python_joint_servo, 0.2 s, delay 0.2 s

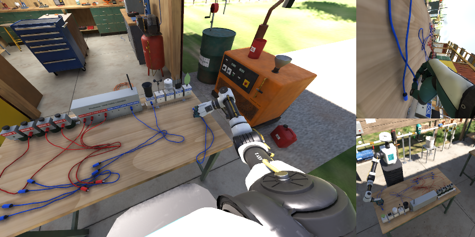R joints 33 35 62 86 -87 -140, 561 -361 33, 70 26 -67, -34 94 0, 2, tips 18 34 107, 18 58 109, 7 43 63, -10 42 57, -22 41 52. Torso joints 395. Base. Head -22 48. Camera 71 -35 635, 61 -25 -75, -37 -93 0
arm.servo_j([0.573, 0.607, 1.077, 1.499, -1.517, -2.451])
arm.gripper.move(0.002)
arm.move_thumb(0.018, 0.034, 0.107)
arm.move_index(0.018, 0.058, 0.109)
arm.move_middle(0.007, 0.043, 0.063)
arm.move_ring(-0.010, 0.042, 0.057)
arm.move_little(-0.022, 0.041, 0.052)
torso.move(0.395)
base.move(0.000, 0.000, 0.000)
head.move(-0.383, 0.838)

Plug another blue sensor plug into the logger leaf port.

arm.servo_j([0.561, 0.641, 1.178, 1.530, -1.532, -2.359])
arm.gripper.move(0.000)
arm.move_thumb(0.019, 0.042, 0.103)
arm.move_index(0.020, 0.049, 0.103)
arm.move_middle(0.007, 0.045, 0.062)
arm.move_ring(-0.010, 0.042, 0.056)
arm.move_little(-0.022, 0.042, 0.051)
